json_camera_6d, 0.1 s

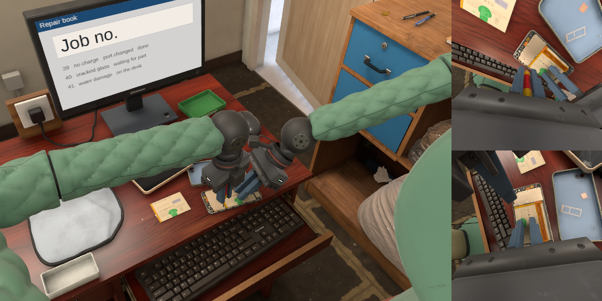R 39 106 1027, -65 68 33, -37 -67 64, 13. L -4 108 973, -4 70 71, 69 -49 53, 13. Base. Camera 824, 4 -70 -71
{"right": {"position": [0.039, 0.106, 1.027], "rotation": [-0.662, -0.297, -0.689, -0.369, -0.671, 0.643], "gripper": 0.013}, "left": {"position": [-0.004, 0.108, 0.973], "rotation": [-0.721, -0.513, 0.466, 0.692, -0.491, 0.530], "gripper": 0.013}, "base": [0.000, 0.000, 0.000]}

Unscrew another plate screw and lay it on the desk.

{"right": {"position": [0.039, 0.110, 1.030], "rotation": [-0.666, -0.293, -0.686, -0.370, -0.669, 0.645], "gripper": 0.013}, "left": {"position": [-0.004, 0.110, 0.975], "rotation": [-0.964, -0.213, 0.160, 0.264, -0.680, 0.684], "gripper": 0.000}, "base": [0.000, 0.000, 0.000]}
